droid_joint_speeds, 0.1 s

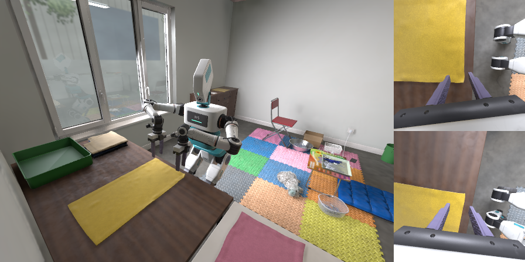R joints 106 29 -101 100 -82 83 -22, 469 -103 824, 9 0 -100, -100 -2 -9, 59. L joints 85 34 -75 102 -94 99 -15, 471 130 825, 8 -4 -100, -98 -16 -7, 57. Torso joints 208. Base. Camera 1106 737 1478, -72 -55 -41, -62 79 3

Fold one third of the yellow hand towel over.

[-0.05, -0.14, 0.00, -0.20, 0.11, 0.07, -0.08, 0.54, 0.01, -0.07, -0.06, -0.04, -0.02, 0.04, -0.52, 0.56, 0.000, 0.000, 0.000, 0.00]
